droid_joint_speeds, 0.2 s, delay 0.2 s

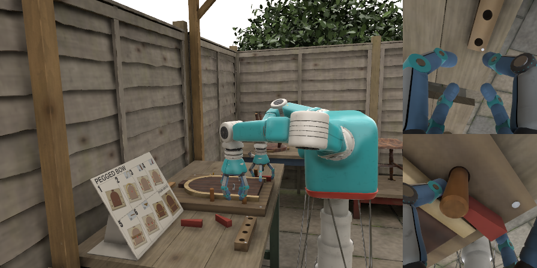R joints 87 68 -100 128 -96 66 74, 347 -251 54, -1 -2 -100, -100 -7 2, 79, tips 0 -39 122, 95 0 108, 0 53 123, -95 0 109. L joints 77 100 -72 125 -77 83 -77, 351 402 184, 0 0 -100, -49 -87 0, 42, tips 0 28 123, 27 0 123, 0 -28 123, -28 0 123. Torso joints 415. Base. Camera 124 1426 557, 31 -94 -15, -95 -31 -4

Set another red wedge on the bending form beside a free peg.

[0.00, 0.00, 0.00, 0.00, 0.00, 0.00, 0.00, 0.15, 0.000, -0.076, -0.023, 0.000, 0.000, 0.000, 0.000, 0.002, -0.006, 0.000, 0.000, 0.000, 0.00, 0.00, 0.00, 0.00, 0.00, 0.00, 0.00, 0.67, 0.000, 0.000, 0.000, 0.000, 0.000, 0.000, 0.000, 0.000, 0.000, 0.000, 0.000, 0.000, 0.000, 0.000, 0.000, 0.00]
